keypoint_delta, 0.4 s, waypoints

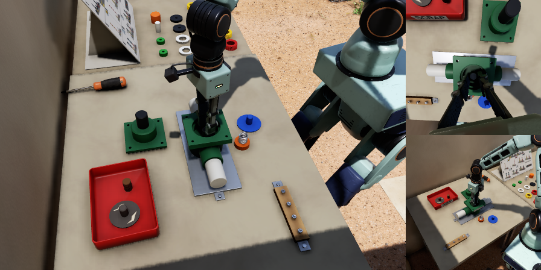R 13 621 609, 0 100 -1, -50 1 87, 25. Base. Camera 717, 0 74 67, 100 -1 0

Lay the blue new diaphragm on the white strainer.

R525476519503499489500499512 B500500500
